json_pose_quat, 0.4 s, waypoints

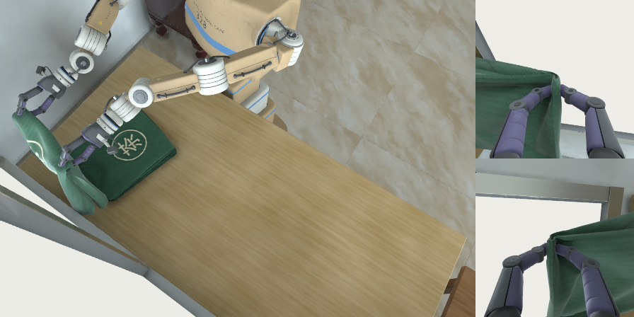R 778 -111 1159, 98 0 -19, -19 0 -98, 3, tips 0 -13 144, 0 6 143. L 778 117 1159, 98 0 -19, 19 0 98, 3, tips 0 11 145, 0 -8 144. Base. Camera 699 738 2117, -28 -28 -92, -72 69 1
{"right": {"position": [0.778, -0.111, 1.159], "rotation": [0.448, -0.546, 0.547, -0.449], "gripper": 0.003, "thumb": [0.000, -0.013, 0.144], "index": [0.000, 0.006, 0.143]}, "left": {"position": [0.778, 0.117, 1.159], "rotation": [0.448, 0.544, 0.548, 0.450], "gripper": 0.003, "thumb": [0.000, 0.011, 0.145], "index": [0.000, -0.008, 0.144]}, "base": [0.000, 0.000, 0.000]}

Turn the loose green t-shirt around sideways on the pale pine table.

{"right": {"position": [0.789, -0.111, 1.156], "rotation": [0.454, -0.543, 0.542, -0.454], "gripper": 0.000, "thumb": [0.000, 0.008, 0.133], "index": [0.000, -0.020, 0.127]}, "left": {"position": [0.789, 0.116, 1.156], "rotation": [0.453, 0.540, 0.544, 0.456], "gripper": 0.000, "thumb": [0.000, -0.010, 0.133], "index": [0.000, 0.021, 0.127]}}
